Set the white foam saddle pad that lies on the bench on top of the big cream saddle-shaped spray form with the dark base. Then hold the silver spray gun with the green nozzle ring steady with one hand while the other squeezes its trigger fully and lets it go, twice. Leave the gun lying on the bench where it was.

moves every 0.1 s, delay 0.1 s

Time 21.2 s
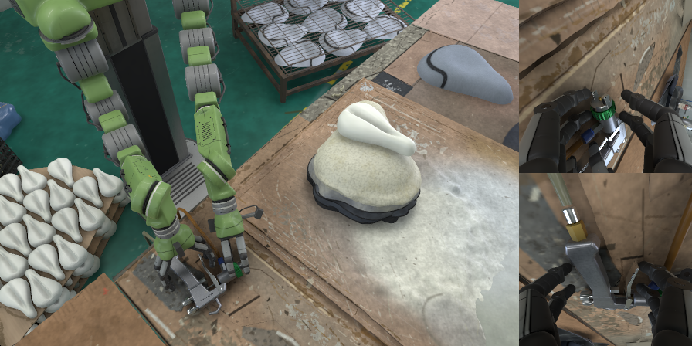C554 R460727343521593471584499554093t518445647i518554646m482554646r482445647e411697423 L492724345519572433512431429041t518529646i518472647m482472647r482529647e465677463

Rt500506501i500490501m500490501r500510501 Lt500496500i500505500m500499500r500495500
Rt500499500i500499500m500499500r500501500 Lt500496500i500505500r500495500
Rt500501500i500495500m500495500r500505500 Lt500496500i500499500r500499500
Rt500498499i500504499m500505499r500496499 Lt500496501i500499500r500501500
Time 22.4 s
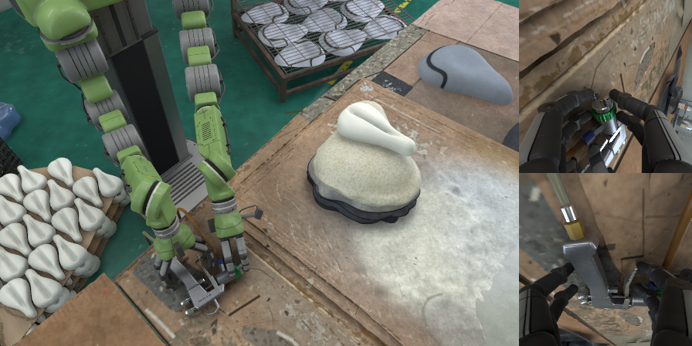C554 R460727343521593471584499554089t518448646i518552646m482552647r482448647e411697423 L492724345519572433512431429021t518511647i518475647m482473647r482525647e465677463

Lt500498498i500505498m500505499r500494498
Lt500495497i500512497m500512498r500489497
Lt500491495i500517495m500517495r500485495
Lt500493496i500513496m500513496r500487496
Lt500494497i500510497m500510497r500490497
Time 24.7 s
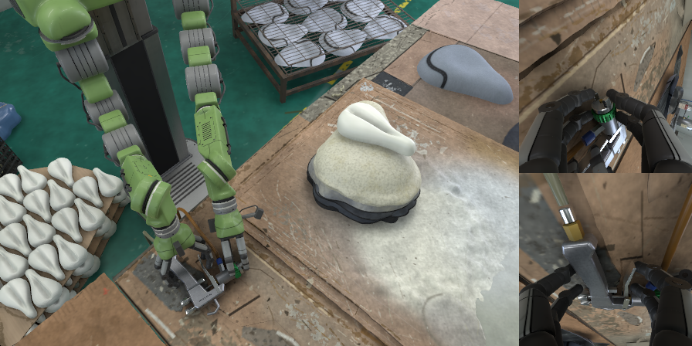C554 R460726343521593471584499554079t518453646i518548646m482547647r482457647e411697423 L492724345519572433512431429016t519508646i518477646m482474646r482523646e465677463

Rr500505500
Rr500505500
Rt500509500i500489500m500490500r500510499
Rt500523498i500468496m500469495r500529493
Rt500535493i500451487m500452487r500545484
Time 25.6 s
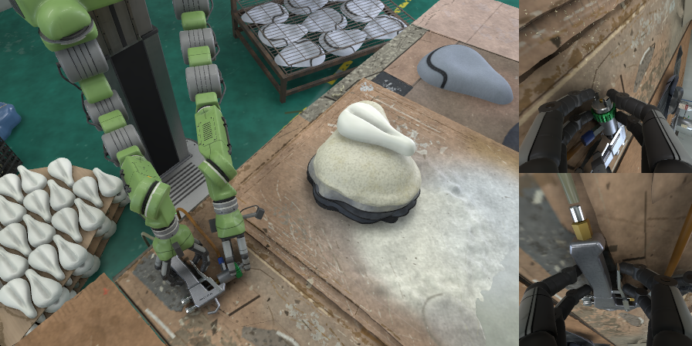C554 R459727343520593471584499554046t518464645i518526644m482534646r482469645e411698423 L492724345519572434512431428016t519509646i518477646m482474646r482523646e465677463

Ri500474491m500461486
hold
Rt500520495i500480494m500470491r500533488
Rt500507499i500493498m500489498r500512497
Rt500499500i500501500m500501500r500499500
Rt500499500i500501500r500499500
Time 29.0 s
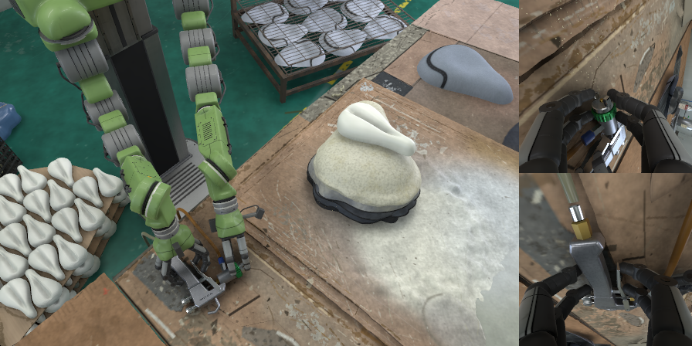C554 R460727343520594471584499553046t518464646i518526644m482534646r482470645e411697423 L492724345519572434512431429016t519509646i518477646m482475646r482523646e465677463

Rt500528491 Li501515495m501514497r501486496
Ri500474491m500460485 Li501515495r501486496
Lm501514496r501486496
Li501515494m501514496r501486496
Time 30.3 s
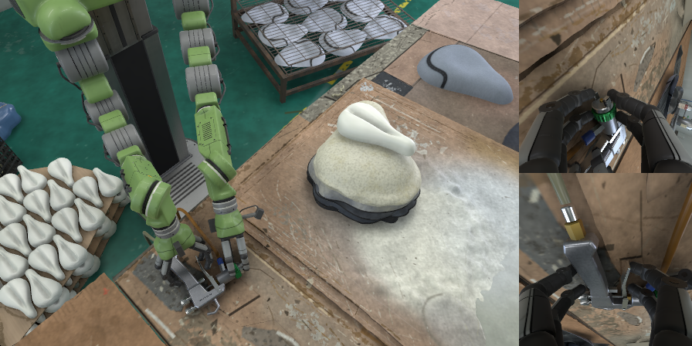C554 R460726343521593471584498554071t518455646i518542645m482543646r482460646e411697423 L492724345519572433512431429017t518510647i518477647m482475646r482523647e465677463

Rt500488500i500513500m500514500r500485500 Li501508497m501506499r501493498
Rt500496500i500506500m500505500r500494500 Li501507498m501505499r501494499
Rt500503500i500499500m500498500r500501500 Li501506498m501505499r501495499
Lt500499499i500503499m500502499r500497499
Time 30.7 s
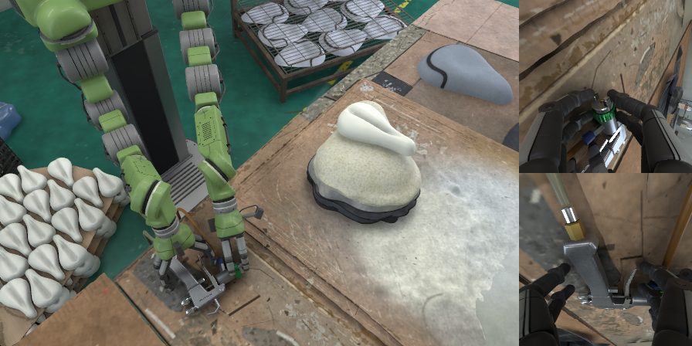C554 R460726343520593471584498554097t518443646i518557646m482557646r482444646e411697423 L492724345519572433512431429017t518509647i518476646m482474646r482523647e465677463

Lt500501500i500501500m500501500r500499500
Li500499500m500499500r500501500
Lt500502500i500498500m500499500r500502500
Lt500502500i500498500m500498500r500503500
Lt500503500i500497500m500497500r500503500
Lt500512500i500492500m500491500r500508500
Lt500519500i500488500m500487501r500512500
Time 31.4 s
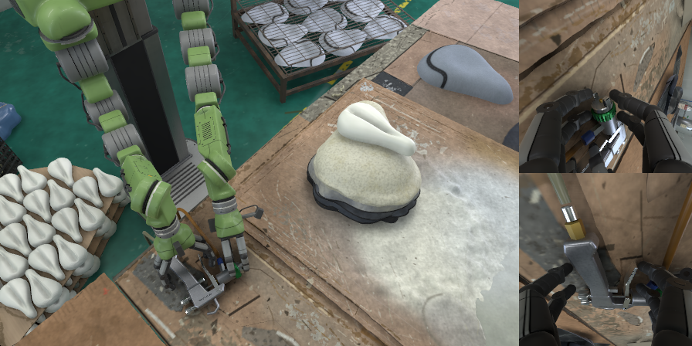C554 R460726343520593471584498554093t518445646i518555646m482555646r482445646e411697423 L492724345519572433512431429025t518514647i518473647m482471646r482527647e465677463

Li500491500m500486501r500509500
Li500497500m500486501r500503500
Lm500486500r500498500
Li500502500m500485500r500496500
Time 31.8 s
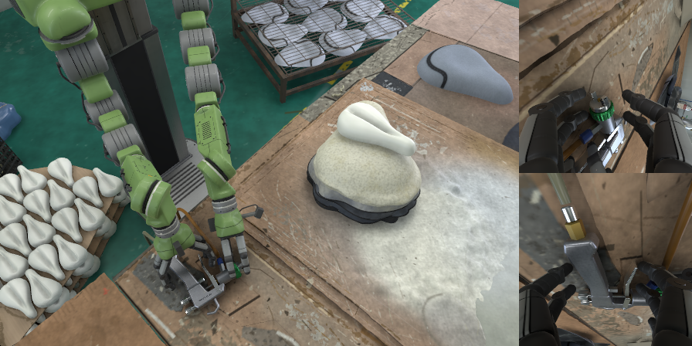C554 R460726343520593471584498554093t518445646i518555646m482555646r482445646e411697423 L492723345519572433512430429051t518531647i518464647m482466646r482536647e465677463

R500497501 L499501505i500503500m500484500
R499494502 L498498507i500503500m500484500
R499488502 L497492511m500485500
R499482503 L496484516m500487500
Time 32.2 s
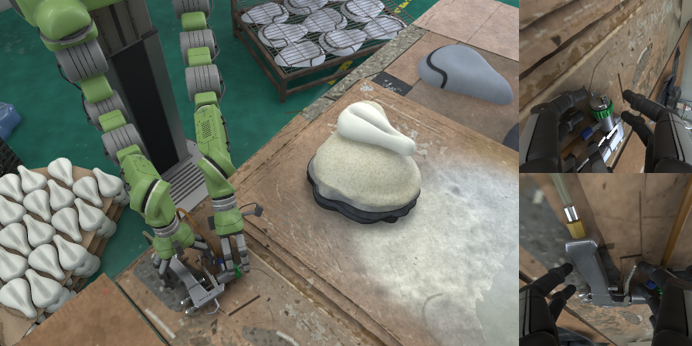C554 R460725343520593471584498554093t518445646i518555646m482555646r482445646e411697423 L491722346519572433512431429049t518532647i518467647m482458646r482532647e465678464

R497476505499500499500 L495474520500500500500i500501500
R495471508497500498500e496490505 L494464522m500506501e499504507
R493468512495500497500e497494504 L493459524m500512501e497502512
R491466515494500496500 L493457526m500513500
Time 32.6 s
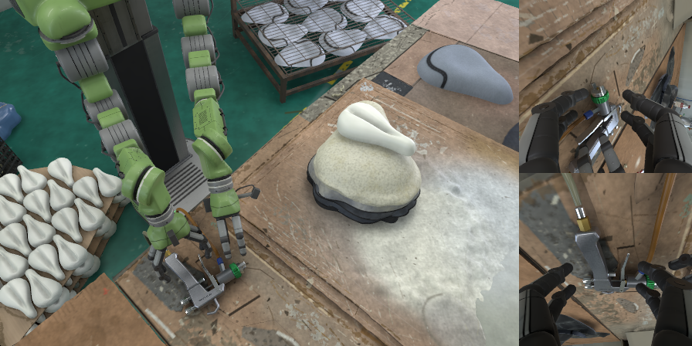C554 R459714345522592468584498554093t518445646i518555646m482555646r482445646e410693424 L489710354519572433512431429048t518532647i518468647m482451647r482532647e464683469

R491467515493500496500 L494465523m500510500
R491466515493500496500 L496472516m500507500
R493472513494500496500 L498484509m500506500
R495480509496500497500 Lm500505500
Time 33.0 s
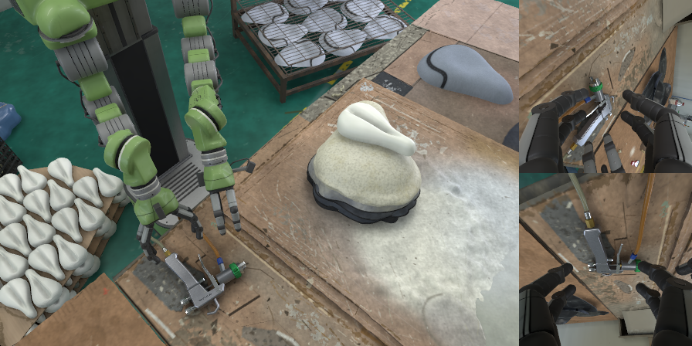C554 R455700351528587459584498554093t518445646i518555646m482555646r482445646e407694428 L487697362519572433512431429048t518532647i518468647m482464647r482532647e462682474

R497488505498500499500 L500498502
hold
Re498495504
hold
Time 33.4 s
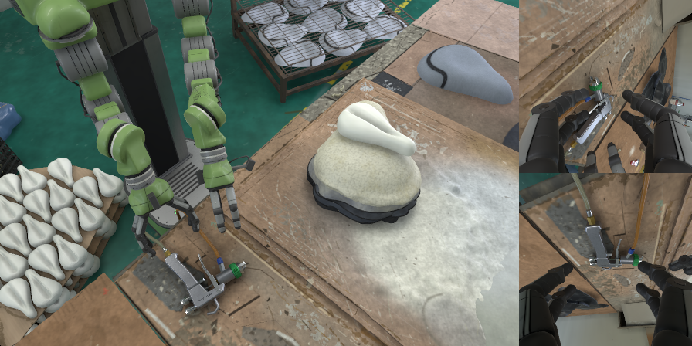C554 R454696352530585456584498554093t518445646i518555646m482555646r482445646e406693430 L487696362519572433512431429048t518532647i518468647m482467647r482532647e462682474

hold
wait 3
L500500501
hold
hold
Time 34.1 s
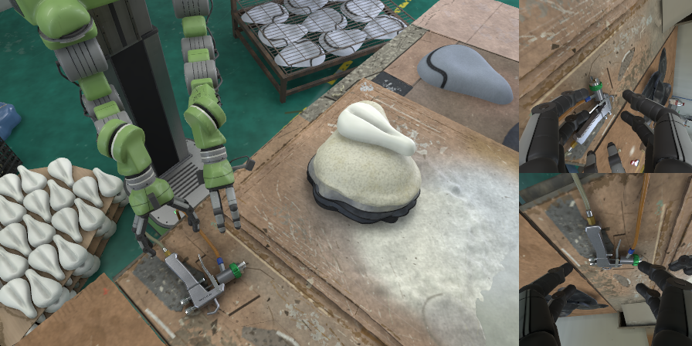C554 R454696352530585457584498554093t518445646i518555646m482555646r482445646e406692431 L487696362519572433512431429048t518532647i518468647m482467647r482532647e462682474

hold
hold
hold
hold
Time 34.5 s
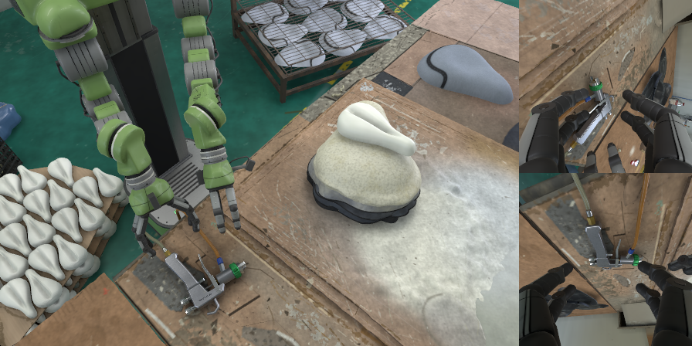C554 R454696352530585457584498554093t518445646i518555646m482555646r482445646e406692431 L487696362519572433512431429048t518532647i518468647m482467647r482532647e462682474

hold
hold
hold
hold
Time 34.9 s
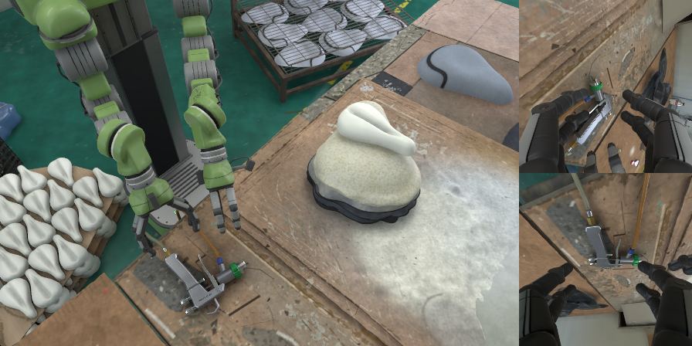C554 R454696352530585457584498554093t518445646i518555646m482555646r482445646e406692431 L487696362519572433512431429048t518532647i518468647m482467647r482532647e462682474

done
